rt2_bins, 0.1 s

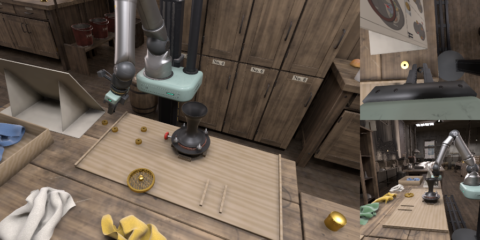R 401 -51 50, 0 -39 -92, -100 -5 2, 15. Camera 1011 462 610, -74 -24 -62, -36 93 6

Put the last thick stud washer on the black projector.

0 128 146 134 136 131 155 255
